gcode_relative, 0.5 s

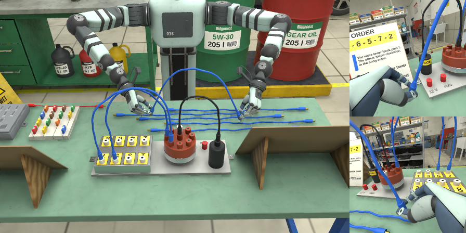R 568 -116 96, 8 81 -58, 98 -16 -9, 4, tips 14 27 105, 14 49 106, 5 38 53, -9 36 47. L 626 233 114, 16 -58 -80, -98 -17 -8, 2, tips 13 -30 104, 13 -51 105, 6 -38 53, -9 -36 47. Base. Camera 1554 0 856, -78 -1 -63, 0 100 -2

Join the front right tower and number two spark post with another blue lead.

T1 G91 G1 X42.8 Y-14.6 Z11.8 A7.3 B-5.1 C-19.0 S0.0
T1 M100 (thumb) -1.1 0.0 -0.5
T2 G91 G1 X28.2 Y-107.3 Z28.8 A-10.3 B-1.2 C16.2 S0.4
